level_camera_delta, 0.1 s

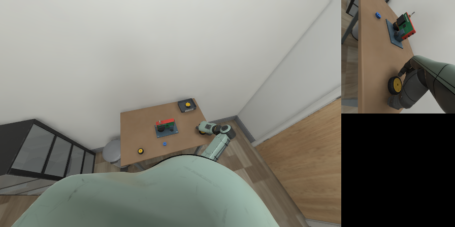R 262 830 426, 16 94 30, -84 -3 54, 47, tips 20 10 149, 19 101 150, 8 53 90, -13 49 80. Base. Head 26 54. Camera 854, 0 81 59, 100 0 0

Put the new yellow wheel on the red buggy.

R500500500500500500492t500508500i500494500m500500499r500500500 B500500500 E500500
